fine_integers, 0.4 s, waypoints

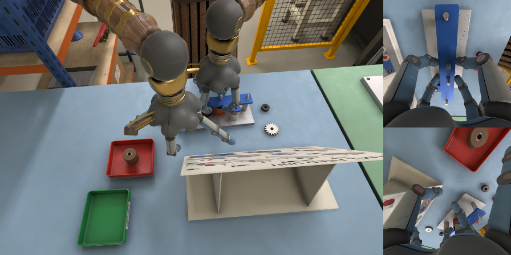R 669 -295 110, 1 0 -100, -93 37 -1, 36, tips 0 -28 179, 146 0 158, 0 28 179, -146 0 157. L 546 -148 80, 0 0 -100, -79 -61 0, 58, tips 0 40 179, 38 -2 179, 2 -38 179, -38 2 179. Base. Camera 961 -308 630, -52 9 -85, 22 97 -3
66908,-29501,10979,-17541,26011,-66,3641,0,-2802,17919,14556,-11,15791,-23,2799,17879,-14617,-3,15747,54591,-14848,8007,-28189,13849,10,5836,0,3983,17884,3820,-239,17852,232,-3812,17875,-3805,249,17852,0,0,0

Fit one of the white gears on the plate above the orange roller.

66916,-29505,10968,-17546,26015,-66,3676,0,-2810,17919,14479,-12,15788,-22,2876,17893,-14530,-3,15746,54614,-14796,8875,-28243,13872,-60,6890,0,4257,17895,4207,-30,17854,21,-4147,17875,-4376,81,17850,10,-6,0
